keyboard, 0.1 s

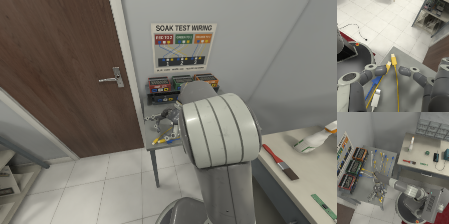R -34 506 374, -53 76 -38, -66 -8 75, 27, tips 0 -26 158, 30 123 159, 0 24 160, -30 125 157. Base. Head 17 41. Camera 558, 1 67 74, 100 -1 0

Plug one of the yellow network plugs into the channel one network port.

> a3 f3 w4 q2 x1
